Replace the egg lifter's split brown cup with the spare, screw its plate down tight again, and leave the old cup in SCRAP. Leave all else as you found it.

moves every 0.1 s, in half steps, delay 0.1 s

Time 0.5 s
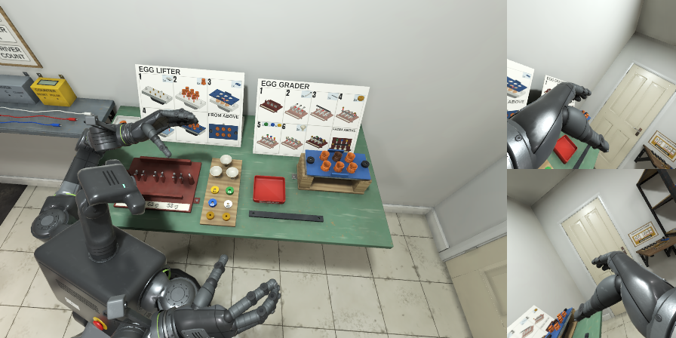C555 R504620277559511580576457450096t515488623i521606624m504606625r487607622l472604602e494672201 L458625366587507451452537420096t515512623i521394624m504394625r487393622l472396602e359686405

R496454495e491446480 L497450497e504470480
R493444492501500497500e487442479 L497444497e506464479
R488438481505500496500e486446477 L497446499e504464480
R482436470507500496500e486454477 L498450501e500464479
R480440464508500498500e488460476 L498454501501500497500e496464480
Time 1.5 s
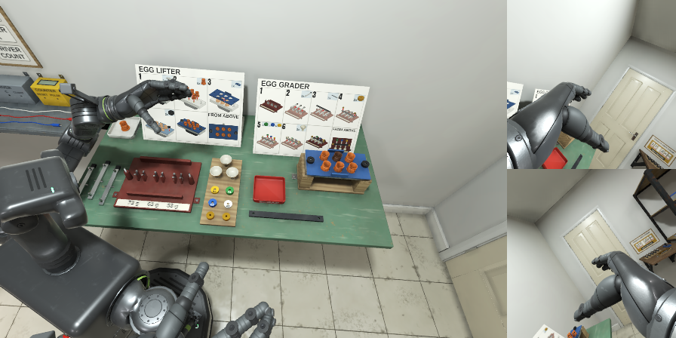C555 R497593265559501581574458447096t515488623i521606624m504606625r487607622l472604602e489651191 L457602365587506450452538421096t515512623i521394624m504394625r487393622l472396602e359669396

R486452475505500496500e493466483 L499460503e497464484
R486452477505500496500e493466483 L499460503e497464484
R486448475505500496500e493464483 L499458504e497462484
R486448475506500498500e493462483 L499458504e497462484
R486448475506500498500e493462483 L499456504e500460485
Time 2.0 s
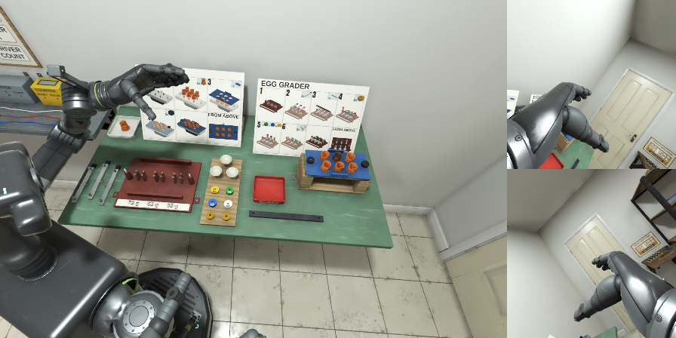C555 R494580258559496580572459444096t515488623i521606624m504606625r487607622l472604602e487642186 L457591365587506450452538421096t515512623i521394624m504394625r487393622l472396602e358660392

R487450479505500496500e493462485 L499458504e500460485
R488450481503500497500e494462487 L499456504e500460485
R488448483503500497500e494460487 L500456506498500501500e500460487
R488450483504500499500e494460487 L500456506e501460489
R489450485504500499500e494462489 L500458506e501462489
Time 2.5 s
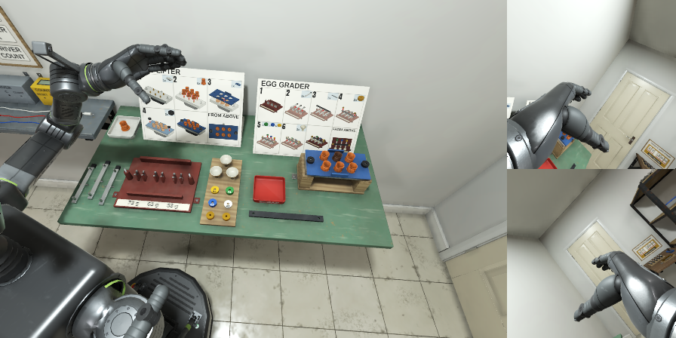C555 R491567251559491580572460443096t515488623i521606624m504606625r487607622l472604602e485632183 L457580365587506450452537421096t515512623i521394624m504394625r487393622l472396602e358650388

R490456488504500499500e495464491 L500462506e501464489
R493458490503500497500e497466490 L502464506e501466489
R493452490503500497500e497462490 L502458506e503462489
R493450490e498458492 L499454504e505460490
R493452492502500499500e496458493 L500458506e505462490
